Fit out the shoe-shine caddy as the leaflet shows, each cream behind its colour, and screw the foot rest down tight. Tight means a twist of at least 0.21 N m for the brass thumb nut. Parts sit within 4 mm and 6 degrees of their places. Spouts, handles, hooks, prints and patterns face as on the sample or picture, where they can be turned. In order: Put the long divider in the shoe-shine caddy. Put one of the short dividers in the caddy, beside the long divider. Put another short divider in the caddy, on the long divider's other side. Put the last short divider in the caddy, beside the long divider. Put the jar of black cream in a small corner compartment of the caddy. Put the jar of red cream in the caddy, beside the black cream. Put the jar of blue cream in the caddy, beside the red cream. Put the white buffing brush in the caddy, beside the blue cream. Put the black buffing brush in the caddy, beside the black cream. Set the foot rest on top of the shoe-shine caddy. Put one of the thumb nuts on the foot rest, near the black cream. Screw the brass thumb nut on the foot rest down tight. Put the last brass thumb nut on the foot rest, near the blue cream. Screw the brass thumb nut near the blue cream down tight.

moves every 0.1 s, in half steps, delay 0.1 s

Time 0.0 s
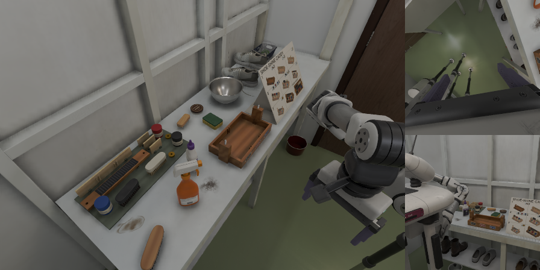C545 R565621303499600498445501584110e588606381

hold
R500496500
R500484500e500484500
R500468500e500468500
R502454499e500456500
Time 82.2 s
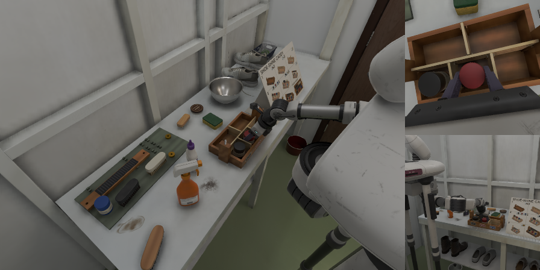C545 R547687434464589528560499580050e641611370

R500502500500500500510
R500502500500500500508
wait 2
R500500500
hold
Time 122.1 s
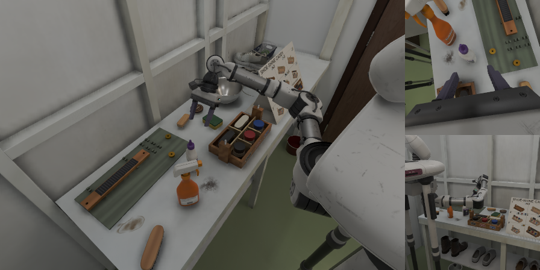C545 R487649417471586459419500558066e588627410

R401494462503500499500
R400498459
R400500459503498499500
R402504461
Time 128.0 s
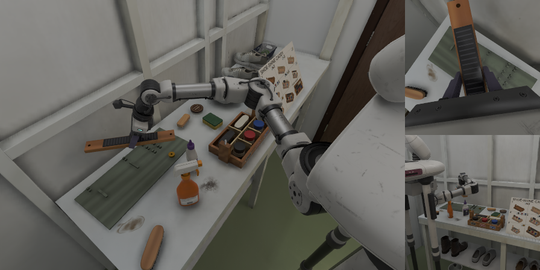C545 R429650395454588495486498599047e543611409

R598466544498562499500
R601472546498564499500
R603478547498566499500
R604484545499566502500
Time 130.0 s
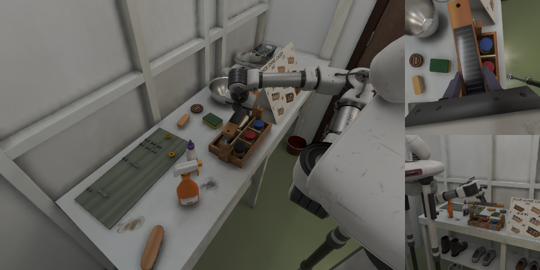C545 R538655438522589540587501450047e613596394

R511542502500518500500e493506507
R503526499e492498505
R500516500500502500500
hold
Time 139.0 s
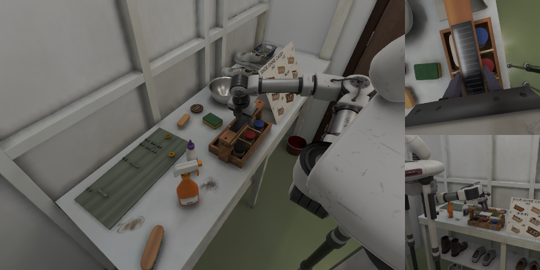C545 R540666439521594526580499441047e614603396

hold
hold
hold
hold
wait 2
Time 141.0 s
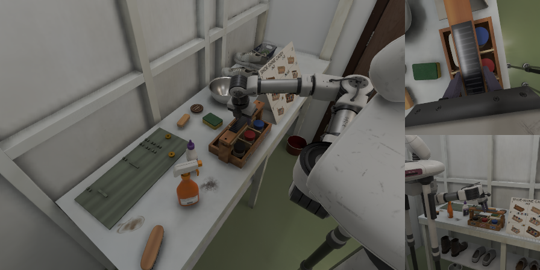C545 R540668439521594526581498441047e613603396

R500510500
R500510500
R500510500
R500510500
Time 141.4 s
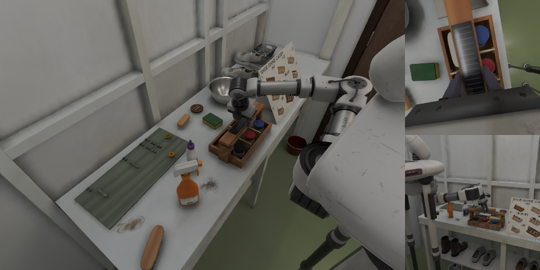C545 R540670439521594526581498441047e613604396

R500510500
R500510500
hold
hold
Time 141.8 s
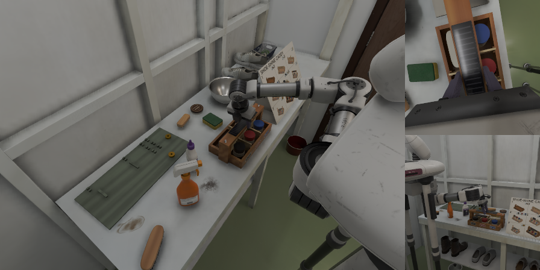C545 R540672439521594526581498441047e613605397

R498502492
R496500483
R496500476
R496500473
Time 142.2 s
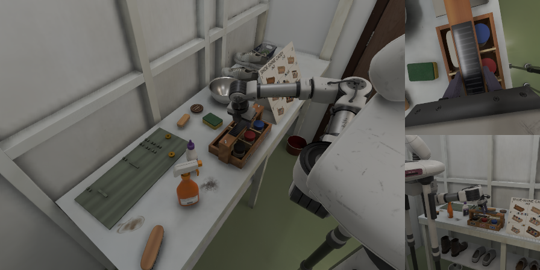C545 R540672438521594526581498441047e614605397

R496500473
R495500475
R495500475
R495500475
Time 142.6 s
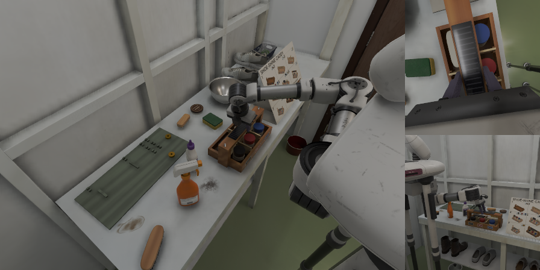C545 R539672433521594526581498441047e614605396

R495500475
R495500478
hold
R499500494
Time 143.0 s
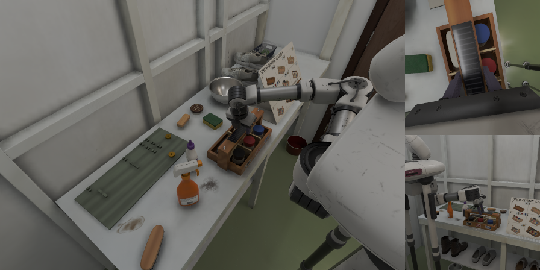C545 R538672429521594526581498441047e614604396

hold
hold
R499500497499500502513
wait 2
R499500497498500499500
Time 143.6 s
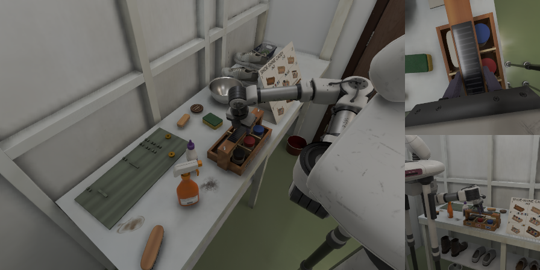C545 R538672429521594527581499441048e614604396

hold
hold
hold
hold
R500482500
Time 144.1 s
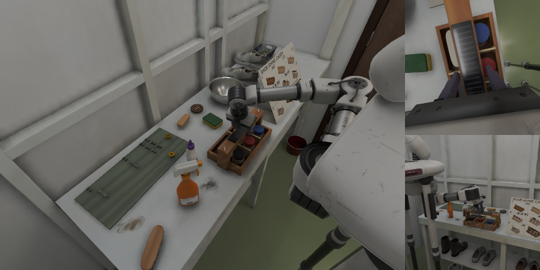C545 R538672429522594526581498441060e614604396

R497464501499498502500
R482452505499486502500
R461450508496472502500
R431464515495458504500
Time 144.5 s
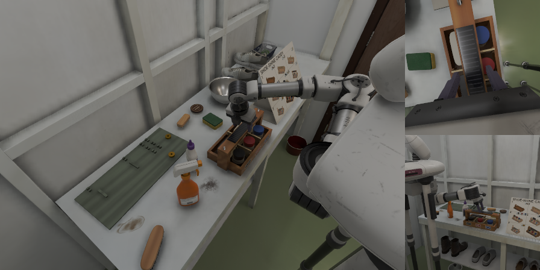C545 R537666429520594526583498445060e614601396

R405484518492448505486
R393502519491440503500
R390510520491434503500
R394514517491432503500
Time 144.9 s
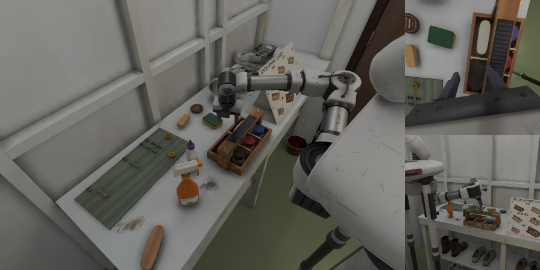C545 R518661432508596526598498478060e603602402

R397518517490432501500
R399518516491432499500
R400518514491430499500
R403518514491430496500
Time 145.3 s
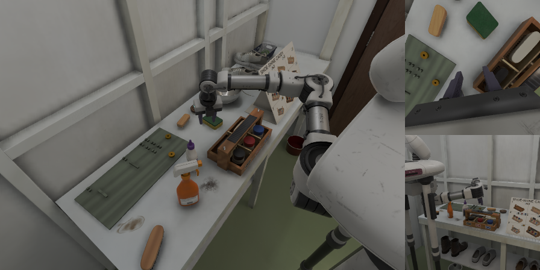C545 R496664436496598519596498528046e588608409

R405520515492432495500
R404522517492432495500
R402526515493432493500
R402532515495434492500
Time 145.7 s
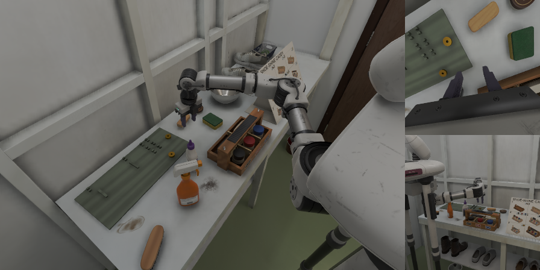C545 R475668439493599508570499572046e567613412

R405540515497436493500
R419550515497442493500
R438554512499452494500
R461550508500466496500
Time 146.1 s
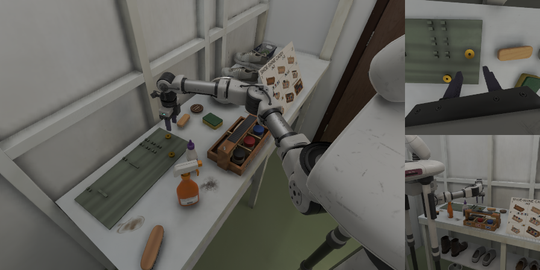C545 R457675442496600502534500594046e542619410

R481540504500478496500
R493528503501490498500
R499518502
hold
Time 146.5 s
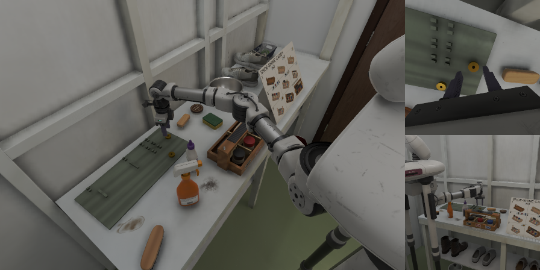C545 R449685443500600500512500599046e533623407

R500502500500500500500
hold
hold
hold
R504512500
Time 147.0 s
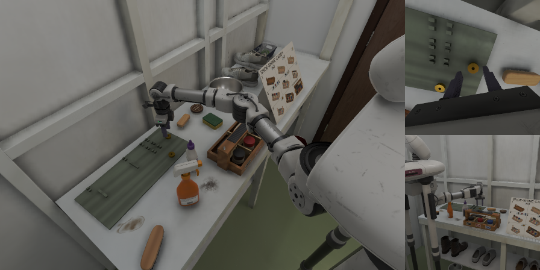C545 R449686443499600501511499599046e533624407

R507524500
R506530499
R503528499
R502526501
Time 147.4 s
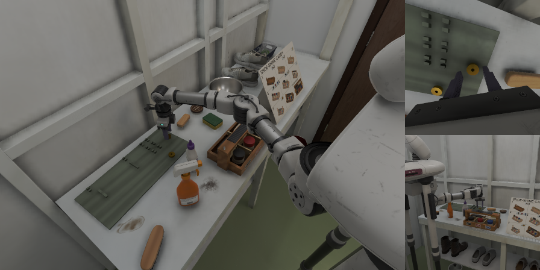C545 R450690443499600501512499599046e534626408

R502522501
R500514500
hold
hold
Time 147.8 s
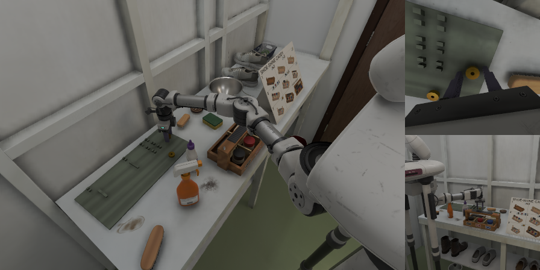C545 R450695443499600501512499599046e534628407

R500500500502500501460
R500500500502500501460
R500500500500500500460
hold
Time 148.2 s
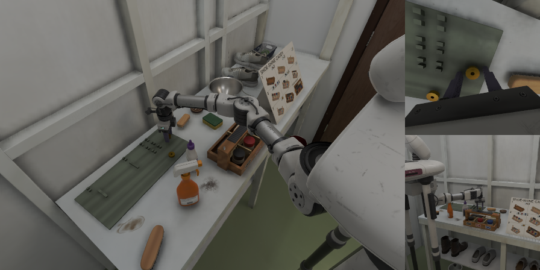C545 R450695443499600502512499599046e534628408

hold
R500500500500500500466
hold
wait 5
R500482500500498500500
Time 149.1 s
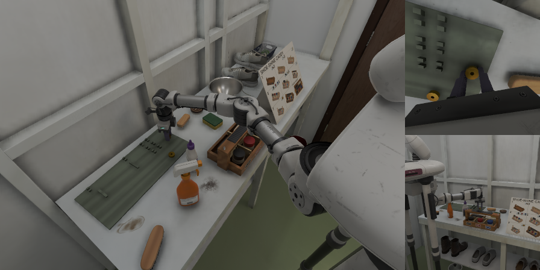C545 R450695443499600501512499599027e534628407

R503462499500492500500
R510442495501480498500
R520430487501464498500
R535422475500450500500
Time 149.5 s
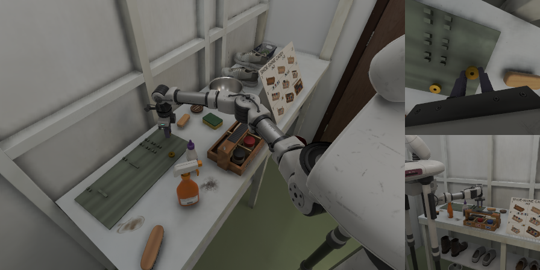C545 R451688443499600502504498600027e536624408

R553426465498442499500e570466517
R565436458498438499500e580476516
R570446454499434497500
R571456453499434497500
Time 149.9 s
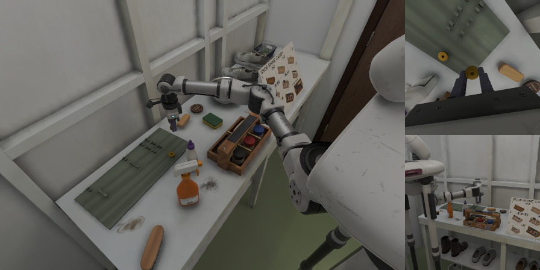C545 R461673436499600502464498593027e550617412

R572462451498434499500
R572468451498434499500
R574472452499434497500
R575474451499434497500
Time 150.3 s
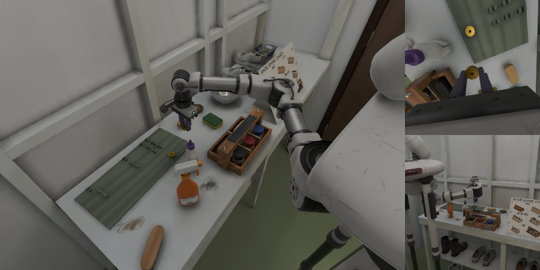C545 R477664426500600502424498565027e567613412

R575476451498432499500
R576478449498432499500
R580480447498434499500
R582482446499436497500
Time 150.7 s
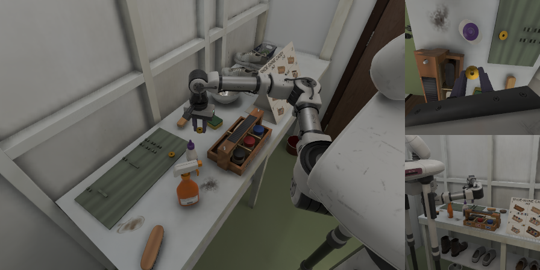C545 R493659415500600502402499521027e584611410

R583486444499438497500
R576496449498444499500
R566506457498454499500e567494469
R543518470498468499500e547486475
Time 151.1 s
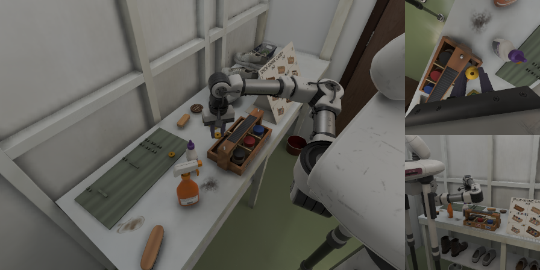C545 R510657404500600503403501476027e600612405

R522524484498480499500
R509522494498490499500
R503518499
hold
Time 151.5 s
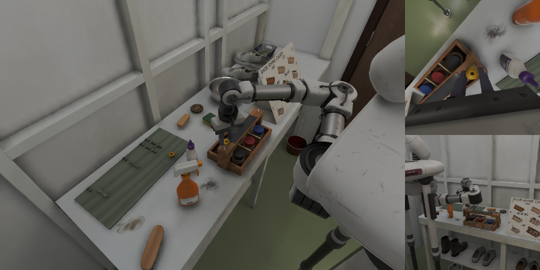C545 R517661400501600502408501460027e607612402

hold
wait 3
R498502499
R496506500
R494510501
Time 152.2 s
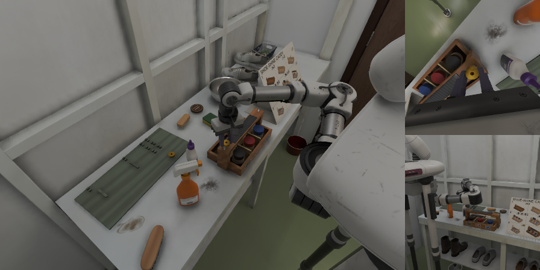C545 R517662400501600502408501460027e607613402

R494512501
R496512500
R496510500499500502500
R498510499
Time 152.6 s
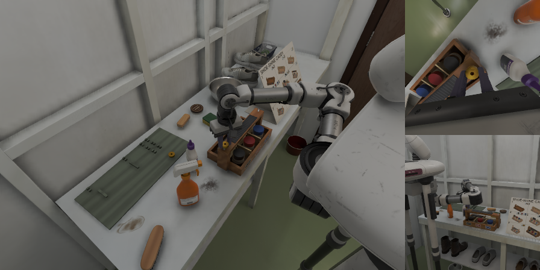C545 R516665400501600501408501460027e606614403

R500510500
R500510500
R500506500
R500500500
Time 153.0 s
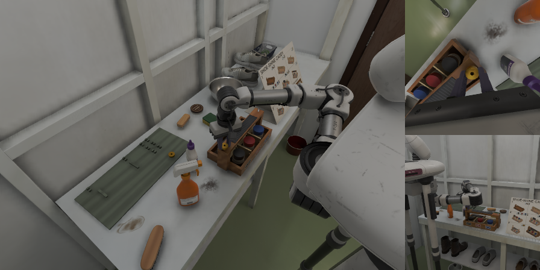C545 R515667400500600501408500460027e606615403

hold
hold
hold
hold
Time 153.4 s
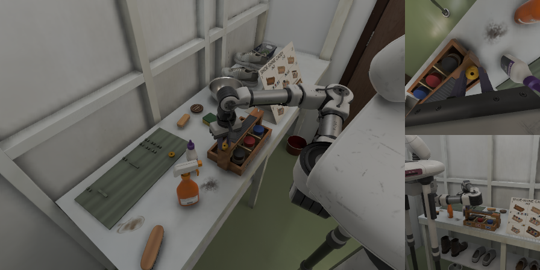C545 R515667400500600501408501460027e606615403

hold
hold
hold
hold
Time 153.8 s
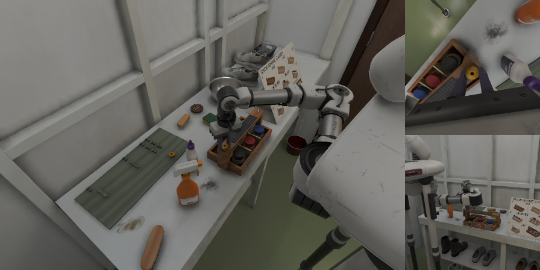C545 R515667400500600501408501460027e606615403

hold
hold
hold
hold
hold
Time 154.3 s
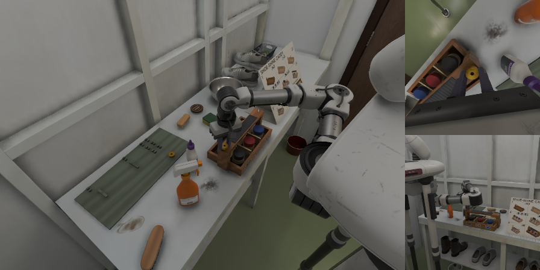C545 R515667400500600501408501460027e606615403

R500496500
R500494500
hold
hold
hold
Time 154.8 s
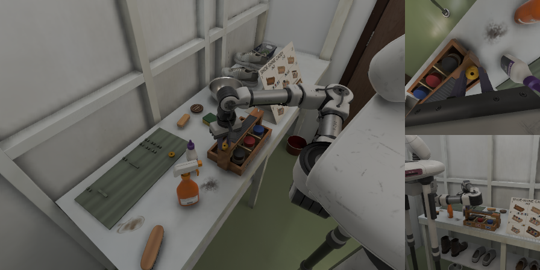C545 R515667400500600501408500460027e606615403

hold
hold
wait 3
R502504501
R502506501
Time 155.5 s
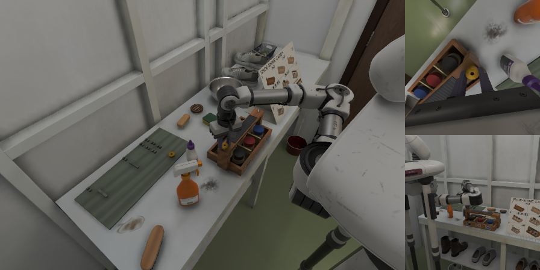C545 R515666400500600501408501460027e606615403

R502510501
R502508501501500498500
R500500500500500500500
hold
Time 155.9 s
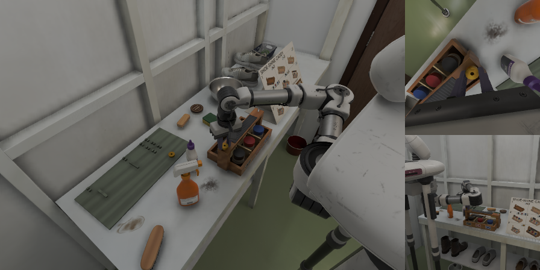C545 R515667400500600501408501460027e606615403

R502500501500500500500
hold
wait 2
R502496501
R502494501501500498500
